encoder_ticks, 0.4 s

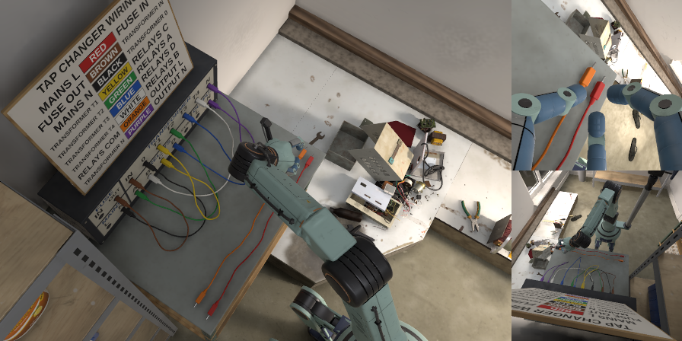R joints 19 12 89 -42 71 165, 438 -316 80, -21 -67 -72, -93 -8 35, 24, tips 0 -20 147, 17 10 146, -18 10 147. Torso joints 20. Base. Camera 298 244 1246, 16 -36 -92, -84 -54 7
2263,2182,3055,1566,2860,3925,24,0,-20,147,17,10,146,-18,10,147,20,0,0,2048

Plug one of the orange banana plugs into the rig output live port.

2287,2151,3132,1539,2750,3883,19,0,-19,147,17,9,146,-17,10,147,20,0,0,2048
